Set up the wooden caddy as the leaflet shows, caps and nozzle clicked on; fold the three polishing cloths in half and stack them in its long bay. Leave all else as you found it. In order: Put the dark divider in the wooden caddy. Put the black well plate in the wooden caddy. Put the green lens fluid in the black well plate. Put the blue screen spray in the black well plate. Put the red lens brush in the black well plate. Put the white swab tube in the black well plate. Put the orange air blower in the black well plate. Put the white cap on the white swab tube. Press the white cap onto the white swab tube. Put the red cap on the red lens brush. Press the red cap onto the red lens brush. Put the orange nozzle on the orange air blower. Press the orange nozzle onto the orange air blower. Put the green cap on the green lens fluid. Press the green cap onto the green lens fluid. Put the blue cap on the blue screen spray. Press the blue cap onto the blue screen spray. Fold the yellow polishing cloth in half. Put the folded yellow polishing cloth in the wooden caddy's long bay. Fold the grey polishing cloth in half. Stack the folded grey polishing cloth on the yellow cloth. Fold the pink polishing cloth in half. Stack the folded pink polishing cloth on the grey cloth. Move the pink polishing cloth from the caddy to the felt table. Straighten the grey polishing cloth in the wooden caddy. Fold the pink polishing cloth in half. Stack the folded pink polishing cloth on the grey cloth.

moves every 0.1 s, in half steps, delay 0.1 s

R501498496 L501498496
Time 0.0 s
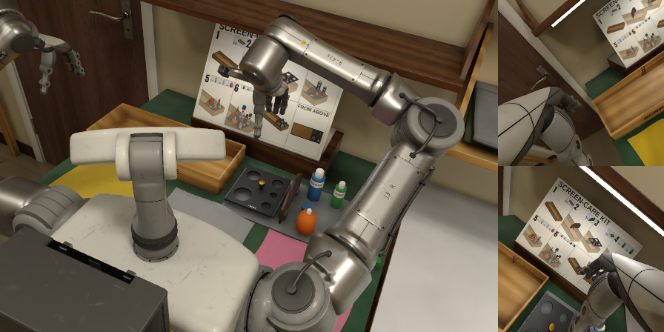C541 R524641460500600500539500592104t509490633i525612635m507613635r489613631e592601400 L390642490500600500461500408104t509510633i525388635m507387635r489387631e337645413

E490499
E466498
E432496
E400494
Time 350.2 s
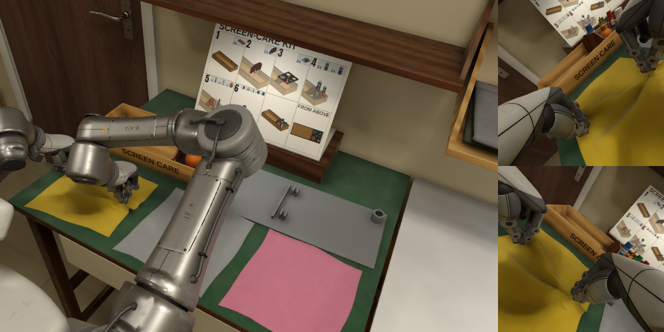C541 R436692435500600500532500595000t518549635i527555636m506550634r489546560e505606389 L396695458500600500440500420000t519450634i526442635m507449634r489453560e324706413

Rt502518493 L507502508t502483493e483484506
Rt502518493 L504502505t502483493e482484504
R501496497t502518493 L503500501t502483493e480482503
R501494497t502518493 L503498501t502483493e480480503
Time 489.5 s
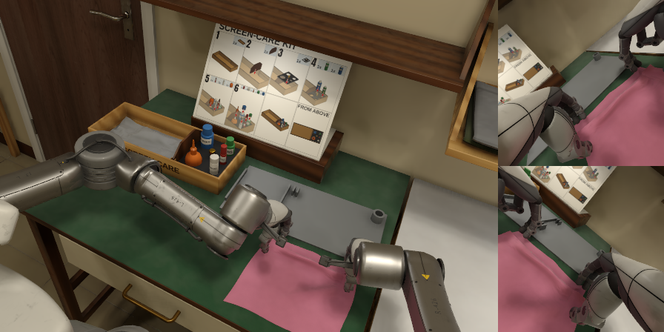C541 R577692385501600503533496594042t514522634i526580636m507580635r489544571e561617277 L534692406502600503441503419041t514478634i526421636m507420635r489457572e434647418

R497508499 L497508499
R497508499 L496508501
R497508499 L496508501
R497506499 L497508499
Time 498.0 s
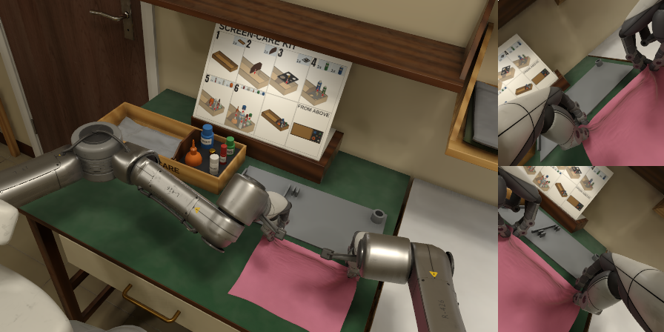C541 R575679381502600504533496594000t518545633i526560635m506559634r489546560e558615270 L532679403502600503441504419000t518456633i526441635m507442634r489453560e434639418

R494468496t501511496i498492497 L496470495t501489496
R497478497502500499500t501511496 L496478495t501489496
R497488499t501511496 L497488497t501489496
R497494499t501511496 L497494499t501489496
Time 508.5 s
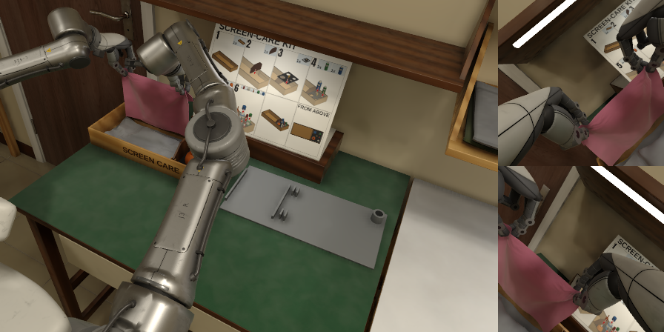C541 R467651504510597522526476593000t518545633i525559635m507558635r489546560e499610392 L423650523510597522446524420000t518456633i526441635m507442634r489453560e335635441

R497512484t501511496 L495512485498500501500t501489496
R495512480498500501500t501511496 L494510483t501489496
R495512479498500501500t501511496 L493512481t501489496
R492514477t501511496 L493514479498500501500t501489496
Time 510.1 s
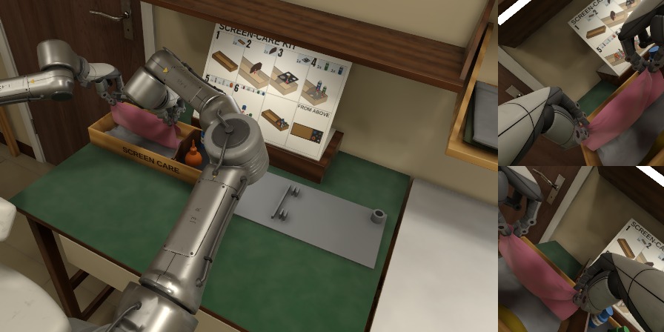C541 R460668488508598517527481594000t518545633i525559635m507558635r489546560e508611390 L416667507508598517445519419000t518456633i526441635m507442634r489453560e321642435

R493518479t501511496 L493518481498500501500t501489496
R494514483t501511496 L494514483t501489496
R495510485t501511496 L495510487498500501500t501489496
R498506488t501511496 L497506491t501489496
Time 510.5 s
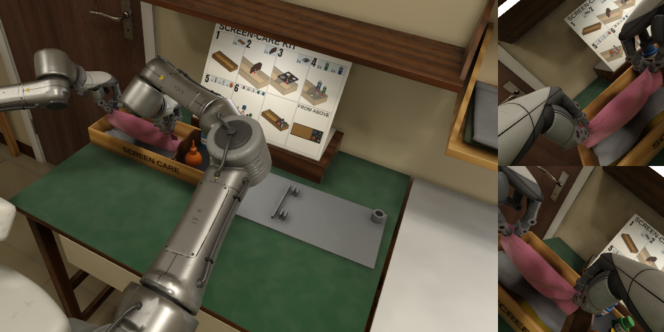C541 R458672484508598516527483595000t518545633i525559635m507558635r489546560e508612389 L414671504508598516445518418000t518456633i526441635m507442634r489453560e318643434

R500502494t501511496 Lt501489496
Rt501511496 Lt501489496
Rt501511496 Lt501489496
Rt501511496 Lt501489496
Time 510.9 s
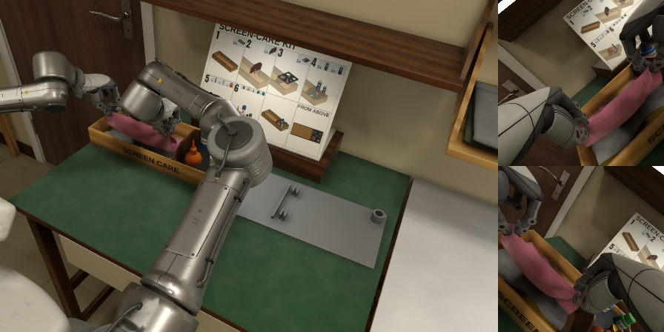C541 R458673483507598516527483595000t518545633i525559635m507558635r489546560e508612389 L414672503508598515445517418000t518456633i526441635m507442634r489453560e318643434

Rt501511496 Lt501489496
R502498499t501511496 L502498499t501489496
R504500505t501511496 L506500506t501489496
R506502511t501511496 L509502514t501489496
R509504514502500499500t501511496 L511504519502500499500t501489496
R510504518t501511496 L512504523t501489496e521506512
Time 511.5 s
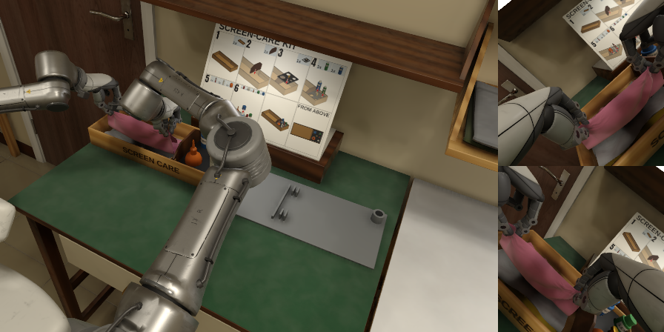C541 R459673485507598516527483595000t518545633i525559635m507558635r489546560e508613390 L415673506508599515445517418000t518456633i526441635m507442634r489453560e320644435

R511504519502500499500t501511496 L513504525t501489496e524502513
R512506521502500499500t501511496 L516504526504500501500t501489496
R514508521504500499500t501511496 L514508527t501489496
R514512521t501511496 L513512525t501489496
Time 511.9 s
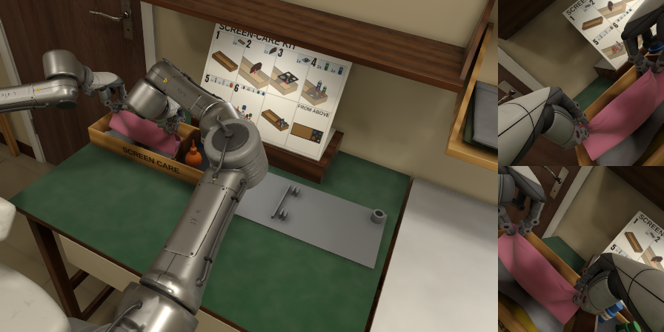C541 R461675490508598517527482595000t518545633i525559635m507558635r489546560e506616391 L418674512508598517445519419000t518456633i526441635m507442634r489453560e325645437

R512514521t501511496 L513512525502500499500t501489496
R511516519502498499500t501511496 L512512523504500499500t501489496
R510514518504500499500t501511496 L511514519t501489496
R510514516504500499500t501511496 L510514516504500499500t501489496
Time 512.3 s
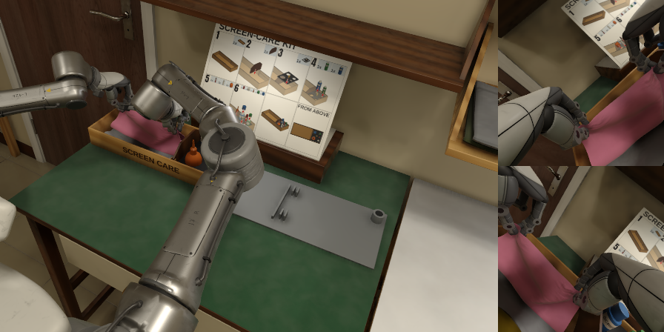C541 R463678495509598518526481595000t518545633i525559635m507558635r489546560e505619393 L420677517508598518445520419000t518456633i526441635m507442634r489453560e329647439

R507516513t501511496 L508514512t501489496
R508518510502500499500t501511496 L505516509t501489496
R506516506504500499500t501511496 L505514507504500499500t501489496
R503514503t501511496 L503514503t501489496
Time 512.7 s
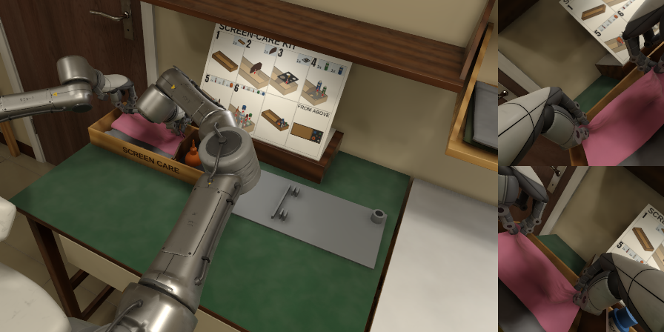C541 R465682498509598519526479594000t518545633i525559635m507558635r489546560e504622394 L422681520509598519445521419000t518456633i526441635m507442634r489453560e330649440

R501512497500500500500t501511496 L501514497500500500500t501489496
R500512494t501511496 L499514492t501489496
R499510490499500503500t501511496 L498512488496500501500t501489496
R496510489497500503500t501511496 L496510489t501489496
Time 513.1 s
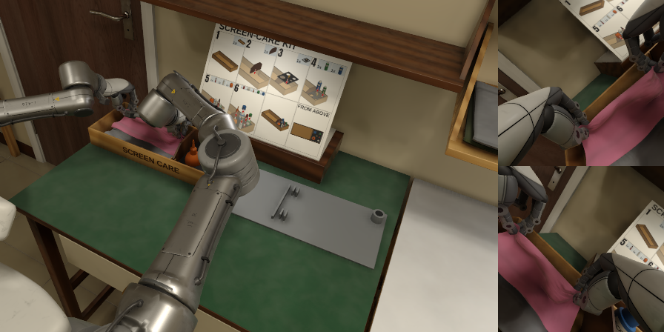C541 R465685498510598519526479594000t518545633i525559635m507558635r489546560e504623394 L422685520509598520445521419000t518456633i526441635m507442634r489453560e330652439

R495508487494500502500t501511496 L496510489496500501500t501489496
R495508487494500502500t501511496 L495510487494500502500t501489496
R495508487492500503500t501511496 L495510487492500503500t501489496
R497508486491500505500t501511496 L495508487491500505500t501489496
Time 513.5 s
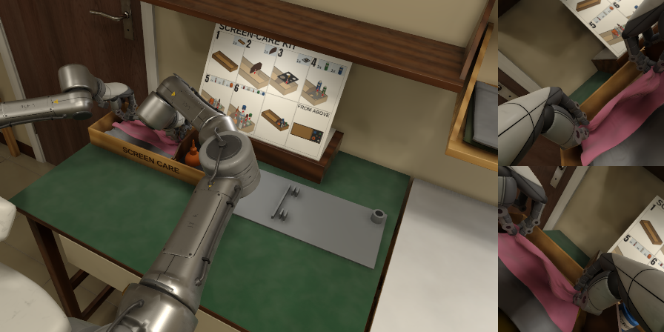C541 R464688496508598516527483595000t518545633i525559635m507558635r489546560e504624394 L421687518508598516445518419000t518456633i526441635m507442634r489453560e329652439

R498506488491500505500t501511496 L497506486491500505500t501489496
R498506488491500505500t501511496 L498506488491500505500t501489496
R496504489492500503500t501511496 L498506488491500503500t501489496
R497504491494500502500t501511496 L497504491492500503500t501489496
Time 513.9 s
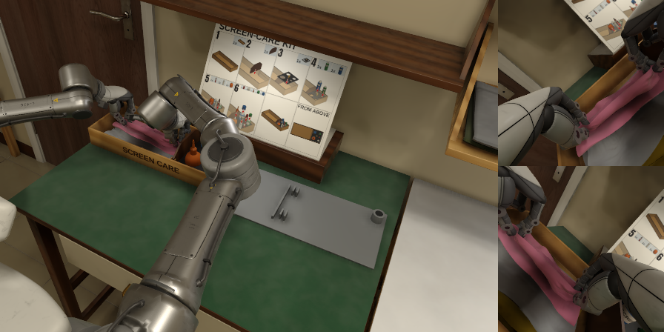C541 R463690494504599509527490596000t518545633i525559635m507558635r489546560e505626394 L420689516505599510444510418000t518456633i526441635m507442634r489453560e330651439

R499502492494500502500t501511496 L497502492t501489496
Rt501511496 L500500494499500503500t501489496
Rt501511496 Lt501489496
Rt501511496 L501498497t501489496
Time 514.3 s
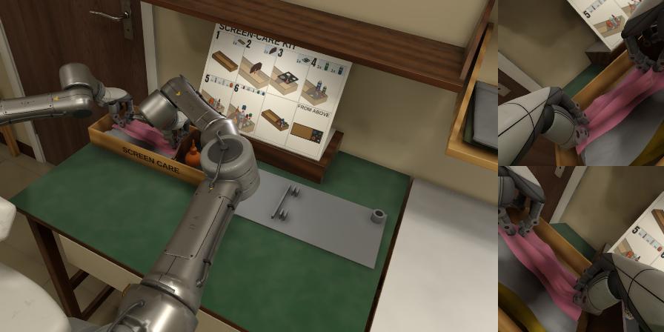C541 R462690493503600506527493596000t518545633i525559635m507558635r489546560e505626395 L419690514503600507444507417000t518456633i526441635m507442634r489453560e330651439

Rt501511496 Lt501489496
Rt501511496 Lt501489496
Rt501511496 Lt501489496
R501496497t501511496 L501494497t501489496
R501490497502500499500t501511496 L501488497502500499500t501489496
R502482499506500498500t501511496 L502480499504500499500t501489496
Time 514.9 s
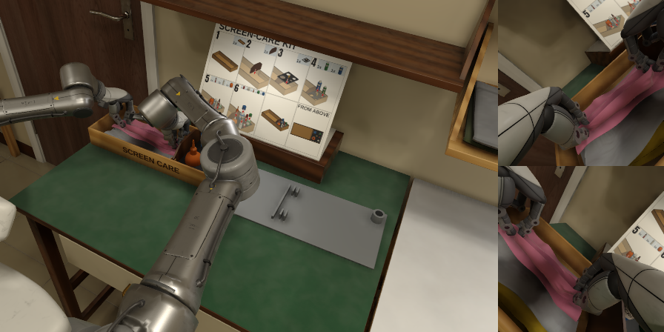C541 R462690493504600506527493596000t518545633i525559635m507558635r489546560e505626395 L419690515503600507444508417000t518456633i526441635m507442634r489453560e330650439

R502474499508500497500t501511496 L503474501506500498500t501489496
R503470501508500497500t501511496 L503470501507500495500t501489496
R503468501508500497500t501511496 L503466501509500495500t501489496
R503468503508500497500t501511496 L503466503509500497500t501489496e500492500
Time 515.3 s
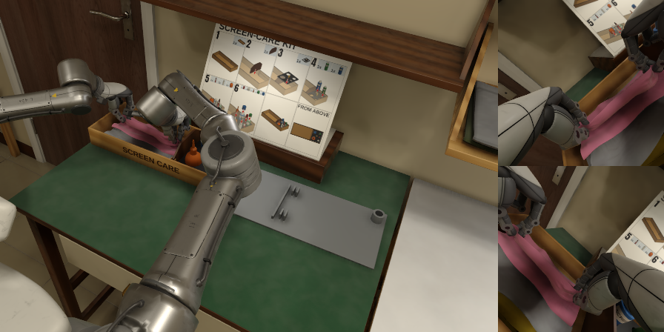C541 R463684494506599512527487595000t518545633i525559635m507558635r489546560e505623394 L420684515506599512444513418000t518456633i526441635m507442634r489453560e329649439

R504470505508500497500t501511496 L505470507508500497500t501489496e505490502
R505472507508500497500t501511496 L505474509508500497500t501489496e508494504
R505476509508500497500t501511496 L506476511508500497500t501489496
R508480510508500497500t501511496 L508478512505500496500t501489496
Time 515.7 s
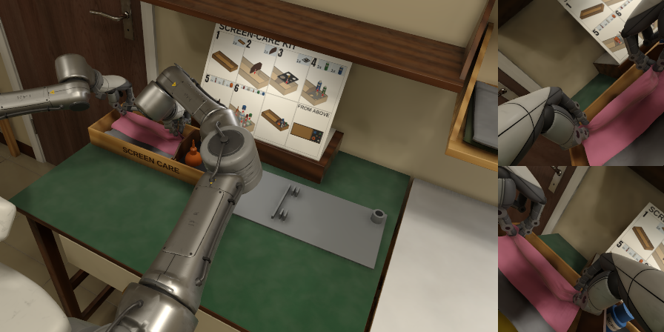C541 R464679496508598517526482595000t518545633i525559635m507558635r489546560e505619393 L421679518508598517445519419000t518456633i526441635m507442634r489453560e329647439

R508488510505500496500t501511496 L508486512503500497500t501489496
R508496510t501511496 L508494512504500499500t501489496
R506504511504500499500t501511496 L507502513504500499500t501489496
R508508512t501511496 L506506511504500499500t501489496
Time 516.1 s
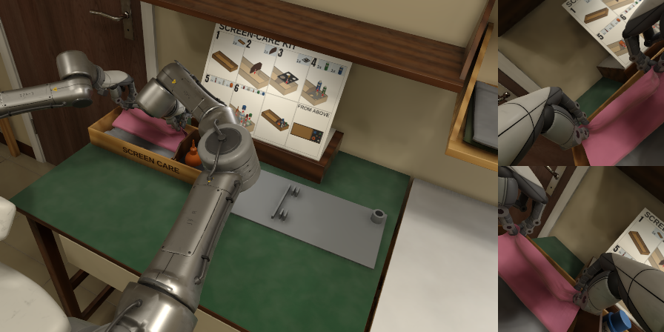C541 R465678499509598519526479594000t518545633i525559635m507558635r489546560e504620394 L422677521509598519445521419000t518456633i526441635m507442634r489453560e331648440

R508510512504500499500t501511496 L508508510504500499500t501489496
R508510510t501511496 L508508510504500499500t501489496
R505510507504500499500t501511496 L505508507504500499500t501489496
R503510501t501511496 L503506503t501489496
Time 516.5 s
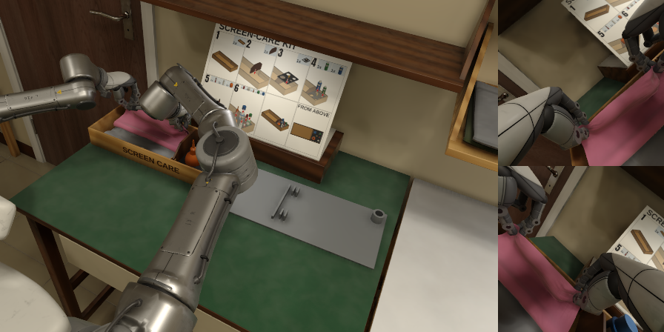C541 R466681502510597521526477594000t518545633i525559635m507558635r489546560e503622394 L423680524510597521445523420000t518456633i526441635m507442634r489453560e333650440

R500510494t501511496 L501506496t501489496
R499510490t501511496 L499508490t501489496
R496512489t501511496 L495510487t501489496
R495512487t501511496 L495512487t501489496
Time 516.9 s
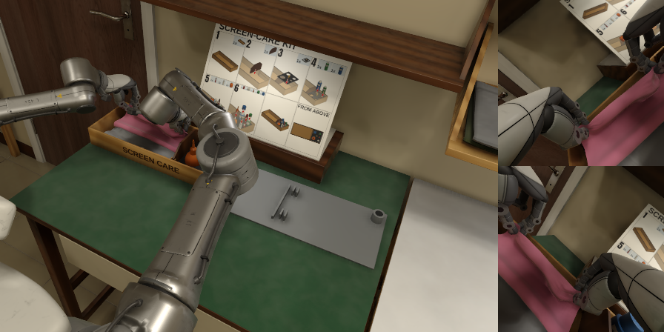C541 R466683501510597522526476594000t518545633i525559635m507558635r489546560e503623394 L423682523511597522445524420000t518456633i526441635m507442634r489453560e332651440

R495510487t501511496 L495512487t501489496
R497510486t501511496 L495510487t501489496
R498510488t501511496 L495510487t501489496
R498510488t501511496 L496512489t501489496
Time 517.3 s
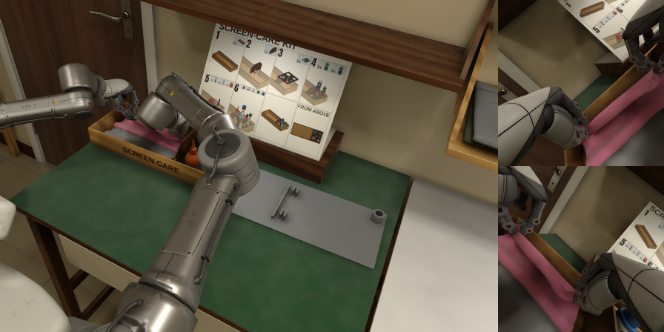C541 R465686499511597522526476594000t518545633i525559635m507558635r489546560e504623394 L422685521511597522445524420000t518456633i526441635m507442634r489453560e329653439

R497510491498500501500t501511496 L498512488498500501500t501489496
R499510490496500501500t501511496 L499512490496500501500t501489496
R499510490495500504500t501511496 L499512492495500504500t501489496
R499508492493500505500t501511496 L499512492495500504500t501489496
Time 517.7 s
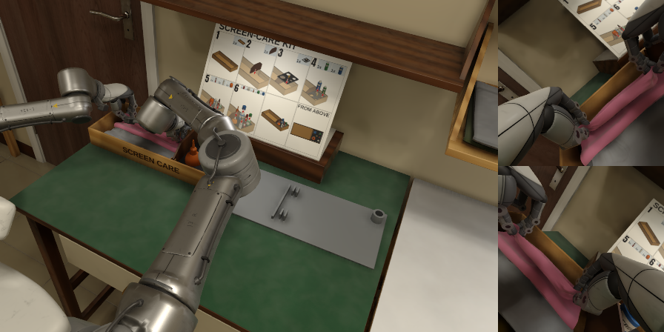C541 R464688497509598520526478594000t518545633i525559635m507558635r489546560e505624394 L421688519509598520445522419000t518456633i526441635m507442634r489453560e329654439

R500508494494500502500t501511496 L500508494494500502500t501489496
R498506494496500501500t501511496 L500506494494500502500t501489496
R498504494496500501500t501511496 L499504496t501489496
Rt501511496 L501502496499500503500t501489496
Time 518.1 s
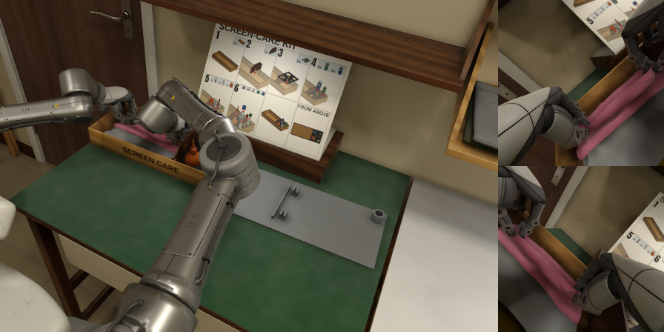C541 R464690496508598516526482595000t518545633i525559635m507558635r489546560e504625395 L421690518508598516445518419000t518456633i526441635m507442634r489453560e329654439

Rt501511496 L501500497t501489496
Rt501511496 Lt501489496
Rt501511496 Lt501489496
Rt501511496 Lt501489496
R501500496t501511496 L499498498t501489496
R501502497498500501500t501511496 L499500498498500501500t501489496
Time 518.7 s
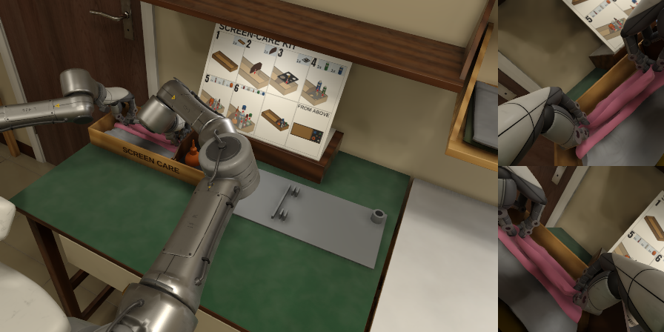C541 R464690496508598516526483595000t518545633i525559635m507558635r489546560e504625395 L421690518507598516445517419000t518456633i526441635m507442634r489453560e330654439

R501504497497500503500t501511496 L501504497t501489496
R501508497497500503500t501511496 L501506497496500501500t501489496
R503510497496500501500t501511496 L501508497496500501500t501489496
Rt501511496 L501504497496500501500t501489496
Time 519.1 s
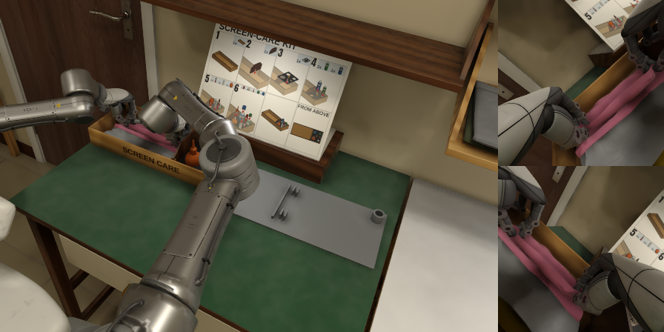C541 R464692496506599513527485595000t518545633i525559635m507558635r489546560e504627395 L421692518507599514445515418000t518456633i526441635m507442634r489453560e330654439

R502504499498500501500t501511496 Lt501489496
Rt501511496 Lt501489496
Rt501511496 Lt501489496
R503504497t501511496 Lt501489496
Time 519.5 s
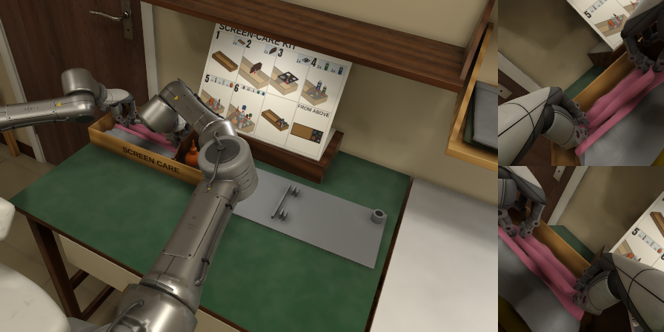C541 R463692496506599513526486595000t518545633i525559635m507558635r489546560e504627395 L421692518506599513445514418000t518456633i526441635m507442634r489453560e331654439

Rt501511496 Lt501489496
Rt501510497i499493498m500496498 L501500496t500491497r500501500
R502502493496502501500t500503499i500498499m500500499r500499504 L498500494497500503500t500497499i499501499m499500500r500502504
R499502492493502505500t499495500i500503499m500505500r500499506 L497500492495500504500t499504501i500496500m500495501r500503508
R500504494493500505500t499492501i500505500m500506501r500497508 L500500494492500503500t499507501i500494500m500494501r500500508
R501502496494500502500t499494501i500503500m500503501r500498507 L501500496492500503500t499507501r500501506
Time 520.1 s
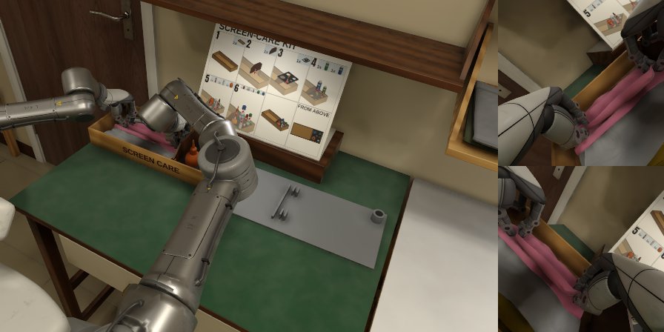C541 R463692495505599510527489596002t517543633i526561635m507561634r489545565e504628395 L420692517505599510444511418001t517457633i526439635m506439634r489456566e331653440

R500500494494500502500t498491501i500506501m500506502r500499505 L499498496t498510501i500494501m501493502r500501504
R500502494t498491501i500506501m500507502 L498498494497500503500t499508501
R500502494497500503500t498489501i500508501m500509502 L498500494t498510501i500493501m500491502
R500502494i500505500 L500500494496500501500i500495500
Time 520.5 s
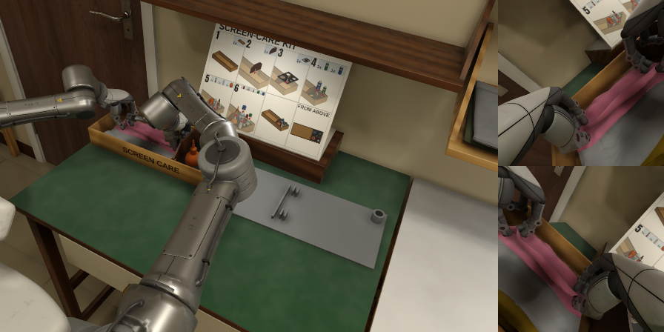C541 R463692494504600507527493596013t516536634i525567636m507565635r489544571e504628395 L420692516503600507444507417015t516465634i526433636m507434635r489457571e332652440

R500504494496500501500t498490501i500507500m500510501 L500500494t499508500i500495500m500491501
R499504492i500505500m500508501 L498500494498500501500m500493501
R499504492498500501500t499491500i500506500m500510501 L498502494498500501500t499506500i500498500m500492501e500494500
R500502494i500505500m500509502 L500500494t500501500i500498500m500492501
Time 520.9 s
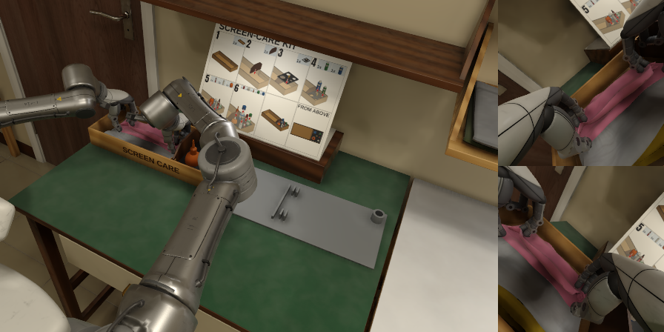C541 R462692493503600505527495596029t515527635i525573635m506571634r489544571e504628395 L419692515503600505444506417030t515474634i526427636m507428635r489457571e331651440

R500502494498500501500t499494500i500506500m500510502 L500500494498500501500i500497500m500492501
R500502494t499494500i500506500m501510502 L500500494t500501500i500496500m500492501
R500502494499500503500i501505500m501510502 L500500494498500501500t500501500i500496500
R498504494t499495499i501506500m501510501 L500502494t500502500i500496500m501493501
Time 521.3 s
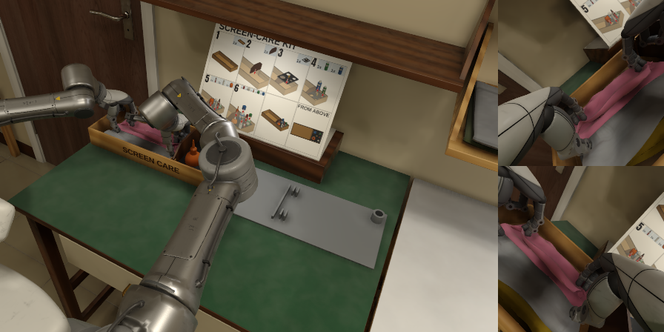C541 R462692492503600504528496596041t514521634i525579635m507578635r489544571e504628395 L419692514502600504444505417036t514475634i526423636m507421635r489457571e331650440

R497504492498500501500 L500500494498500501500t500502500i500496500
Rt500498500i500502500 L500500494i500497499
Rt500500501
Rt500502500i500498500m500503502 Li500501500m500498500
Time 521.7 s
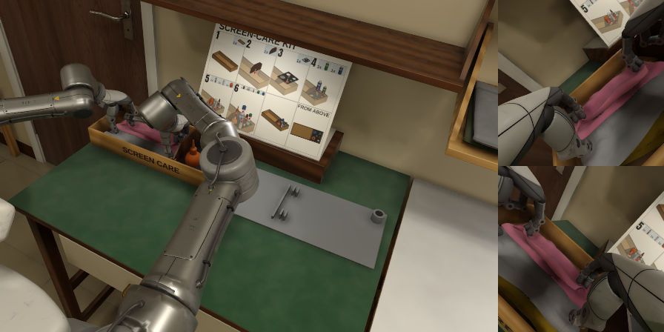C541 R462692491502600503528496596049t513518634i526583635m507582635r489544571e504628395 L419692513502600503444504417042t514476634i525419635m507418635r489457571e330650439

Rt500503500i500497500 Lm500499501
Rt501503500i500497500m500502502 Li500502501m500500501
Rt501503500i500497500m500502502 Lm500501501
Rt500503500i500497500m500501502
Li500501500m500501500
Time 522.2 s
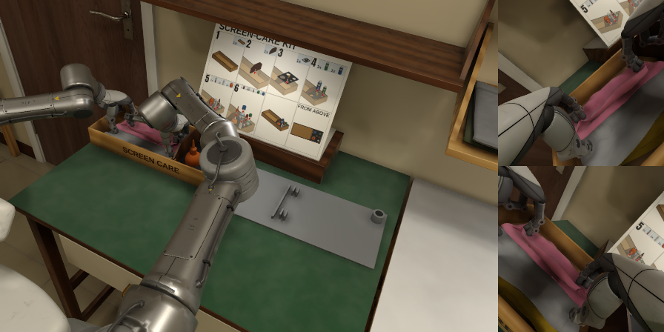C541 R462692492502600504528496596042t514522634i526579635m507581636r489544571e504628395 L419692513502600503444504417041t514477634i525421636m507419636r489457571e330650439

Rt500499500i500501500m500504501 Lt500502500i500499500m500499500
R501502496 L501498497t500503500i500498499
R501498496t500501500i500499500m500499500 L501494497500500500500t500498500i500503500m500502500
R501494497502500499500t501505500i500494500m500493500 L501490497502500499500t501494500i500508500m500506500
R501490497504500499500t501508500i500491500m500490500 L501486497504500499500t502490500i500511500m500509500
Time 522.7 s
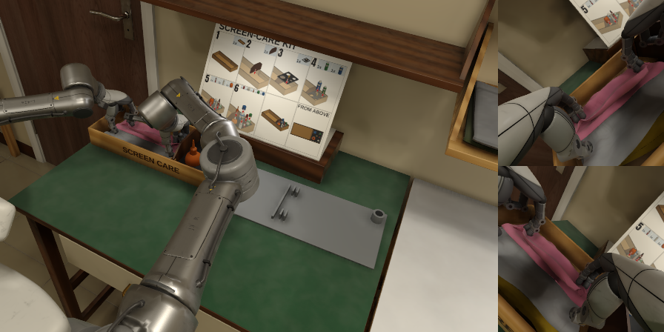C541 R462692492503600504528495596040t514523634i526578635m507580636r489544571e505627395 L419692513502600504444504417038t514476634i525423636m507420635r489457571e330650439

R499488498504500499500t502510500i500489500m500488499 L501486497506500498500t502489500i500511500m500511500
R501488497504500499500t502510500i500489500m500488499 L502486499506500498500t502489500i500508500m500511500
R502490499504500499500t501509500i500495500m500495500 L503490501504500499500i500506500m500511500
R503494503504500499500t501507500i500495500m500496500 L503494503504500499500t500497500i500505500m500505500
